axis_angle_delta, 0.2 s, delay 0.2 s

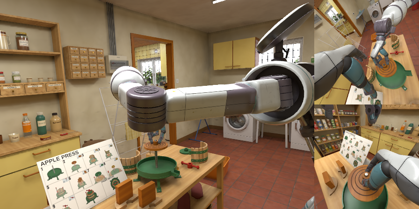R 675 260 247, -28 39 -88, 79 61 2, 12, tips 21 35 153, 23 80 155, 9 56 79. L 679 368 425, 0 0 -100, -61 79 0, 119, tips 21 14 152, 33 -129 154, 9 -130 154. Camera -216 1003 628, 75 -65 -14, -66 -75 -5

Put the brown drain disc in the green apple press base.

right position: 0.0 0.0 -7.4; rotation: 0.73 -0.49 -0.47 0.1; gripper: 0.0; thumb: 0.3 1.0 -0.2; index: 0.1 -1.0 -0.2; middle: 0.0 -0.1 0.1
left position: 0.0 0.0 0.1; thumb: 0.0 0.0 0.0; index: 0.0 0.0 0.0; middle: -0.1 0.0 0.0
